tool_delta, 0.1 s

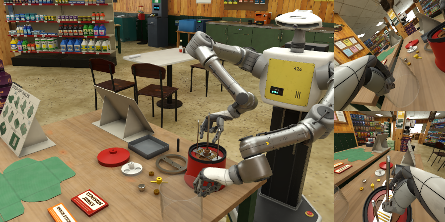R 180 578 1126, -36 85 -39, -75 -1 66, 28, tips 14 20 134, 16 82 136, 7 47 80, -11 44 72. L 127 658 848, -34 93 12, 88 36 -31, 0, tips 17 -43 133, 25 -57 135, 7 -56 135, -11 -47 60. Base. Camera 794, 0 37 93, 100 0 0

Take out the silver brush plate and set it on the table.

R478499533500500500501t500500500i499500500m500500500r500500499 L500500499501500500500t498462479i495523487m498524483r500501500 B500500500
